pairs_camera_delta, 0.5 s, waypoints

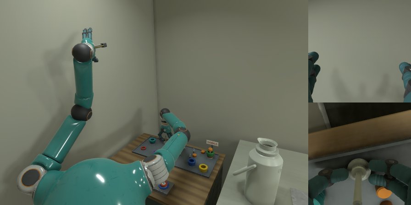R 88 297 1404, 5 95 32, 75 18 -63, 28, tips 0 -25 129, 12 20 130, -12 20 131. L -307 -283 939, -13 -39 91, 16 90 41, 126, tips 0 75 145, 12 -74 147, -12 -74 147. Base. Camera 756, -5 -94 -33

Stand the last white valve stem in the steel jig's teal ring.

R: position x=-48 y=-13 z=-76 rotation rx=-0.4 ry=-13.2 rz=-4.4 grip=-14 thumb thumb_x=+0 thumb_y=+2 thumb_z=-1 index index_x=+0 index_y=-2 index_z=-1 middle middle_x=+0 middle_y=-2 middle_z=-1 | L: position x=+0 y=+0 z=+0 | base forward=+0 left=+0 turn_left=+0.0
